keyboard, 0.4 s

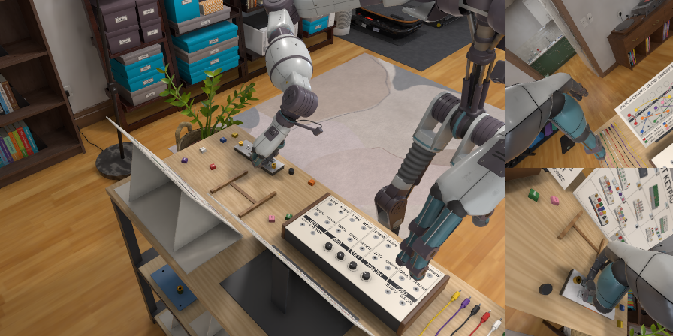R 33 904 1065, -10 93 35, -80 13 -58, 0, tips 24 47 133, 28 66 135, 9 54 90. L 262 453 369, 0 100 0, 86 0 52, 119, tips 22 14 152, 30 -130 154, 6 -130 154. Base. Camera 936, -1 66 75, 100 1 0

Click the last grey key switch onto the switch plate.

R> f5 thumb 1 6 -2 index 1 -5 -3 middle 0 0 -6
